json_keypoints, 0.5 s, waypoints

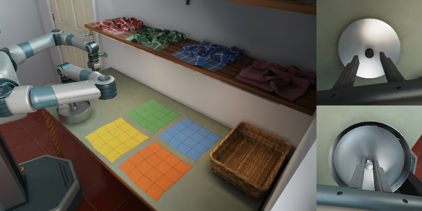R 369 -33 839, 0 0 -100, -81 -59 0, 21. L 591 185 857, 0 0 -100, 2 -100 0, 56. Base. Camera 229 -1222 1647, 44 68 -58, 85 -52 4
{"right": {"points": [369.8, -32.7, 959.5, 385.8, -20.6, 839.4, 352.8, -44.7, 839.5]}, "left": {"points": [591.7, 185.5, 977.0, 592.3, 147.4, 857.1, 590.6, 223.2, 857.0]}, "base": [0.0, 0.0, 0.000]}

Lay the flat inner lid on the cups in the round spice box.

{"right": {"points": [369.9, -32.8, 959.8, 395.3, -14.1, 839.7, 343.7, -51.8, 839.9]}, "left": {"points": [591.7, 185.5, 977.0, 592.3, 147.4, 857.0, 590.6, 223.3, 856.9]}, "base": [0.2, -0.1, 0.000]}
